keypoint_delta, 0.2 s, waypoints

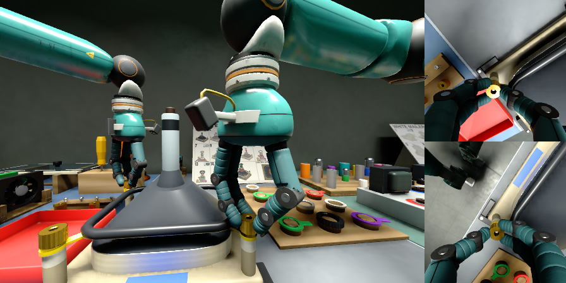R 46 96 171, 0 100 0, -66 0 75, 10, tips 0 -14 145, 12 12 146, -12 13 146. L -188 97 320, 0 100 0, 83 0 -56, 9, tips 0 13 145, 12 -13 146, -12 -12 146. Base. Head -7 2. Camera 197, 0 4 100, 100 0 0

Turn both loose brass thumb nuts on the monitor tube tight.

R499500501482500505514500499t500516493i500489496m500487494 L499500501484500498514500501t500483492i500512495m500511496 B500500500 E503504
